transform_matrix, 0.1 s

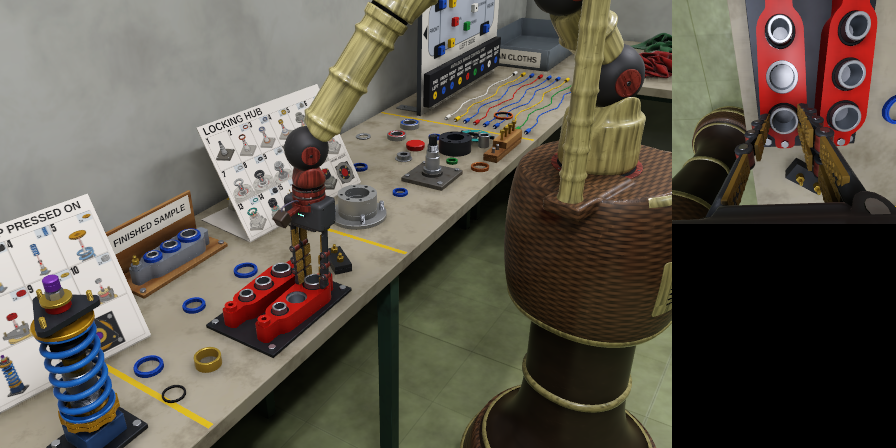R 301 566 65, 1 2 -100, 97 26 1, 38. Base. Camera -621 1229 799, 69 -54 -48, -64 -77 -5
matrix: -0.258 0.966 0.008 0.301 0.966 0.258 0.016 0.566 0.013 0.012 -1.000 0.065; gripper: 0.038
base: 0.000 0.000 0.000

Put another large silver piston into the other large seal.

matrix: -0.247 0.969 0.017 0.301 0.969 0.247 0.016 0.566 0.011 0.020 -1.000 0.062; gripper: 0.029
